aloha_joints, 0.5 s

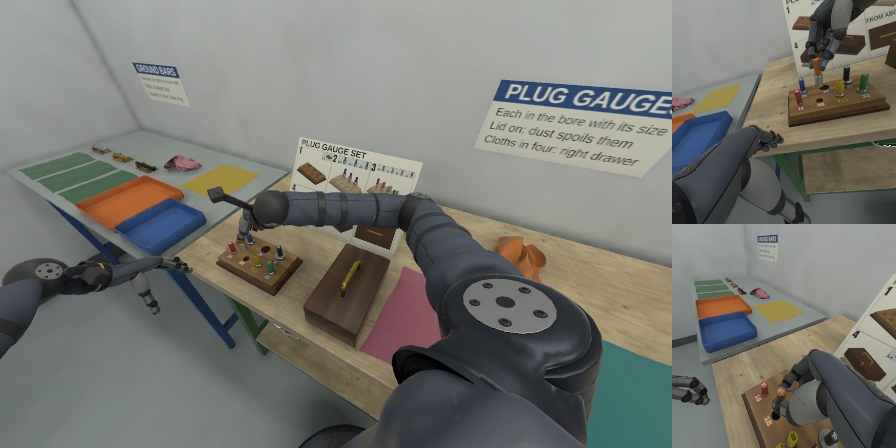R joints 64 46 -67 111 35 -73 105, 612 -149 1026, 28 46 -84, 86 -52 0, 2, tips 15 35 125, 16 59 125, 7 45 63, -10 42 56, -22 42 51. L joints 69 24 -71 61 99 -59 -20, 638 48 944, -24 -23 -94, -62 78 -3, 96, tips 15 12 123, 21 -106 124, 4 -106 125, -13 -107 122, -28 -104 102. Torso joints 733. Base. Head -41 41. Camera 113 -56 1452, 56 -50 -66, -66 -75 0
[1.210, 0.412, -1.237, 1.059, 1.733, -1.022, -0.352, 1.00, 0.015, 0.012, 0.123, 0.021, -0.106, 0.124, 0.004, -0.106, 0.125, -0.013, -0.107, 0.122, -0.028, -0.104, 0.102, 1.123, 0.807, -1.171, 1.938, 0.610, -1.266, 1.836, 0.02, 0.015, 0.035, 0.125, 0.016, 0.059, 0.125, 0.007, 0.045, 0.063, -0.010, 0.042, 0.056, -0.022, 0.042, 0.051, 0.733, 0.000, 0.000, 0.000, -0.722, 0.723]

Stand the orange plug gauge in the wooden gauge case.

[1.210, 0.412, -1.237, 1.058, 1.733, -1.022, -0.352, 1.00, 0.015, 0.012, 0.123, 0.021, -0.106, 0.124, 0.004, -0.106, 0.125, -0.013, -0.107, 0.122, -0.028, -0.104, 0.102, 1.100, 0.797, -1.209, 1.912, 0.563, -1.223, 1.864, 0.00, 0.017, 0.050, 0.120, 0.018, 0.045, 0.121, 0.007, 0.045, 0.062, -0.010, 0.041, 0.057, -0.021, 0.042, 0.051, 0.733, 0.000, 0.000, 0.000, -0.721, 0.722]
